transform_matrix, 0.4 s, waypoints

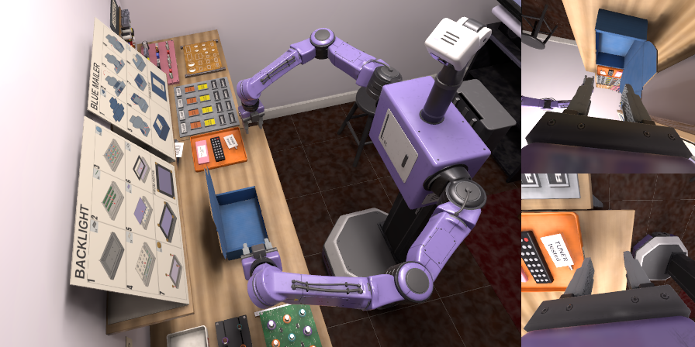R 521 -401 71, 0 0 -100, -99 -17 0, 52. L 631 206 252, 0 -77 -64, 100 0 1, 50. Base. Camera 659 615 1184, -8 -57 -82, -97 23 -6
right matrix: 0.169 -0.986 0.002 0.521 -0.986 -0.169 0.000 -0.401 0.001 -0.001 -1.000 0.071; gripper: 0.052
left matrix: 0.007 1.000 0.000 0.631 0.644 -0.005 -0.765 0.206 -0.765 0.006 -0.644 0.252; gripper: 0.050
base: 0.000 0.000 0.000

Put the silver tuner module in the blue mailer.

right matrix: 0.168 -0.986 0.001 0.522 -0.986 -0.168 -0.001 -0.400 0.001 0.000 -1.000 0.070
left matrix: 0.006 1.000 -0.001 0.632 0.644 -0.005 -0.765 0.206 -0.765 0.004 -0.644 0.251
base: 0.067 0.000 0.000
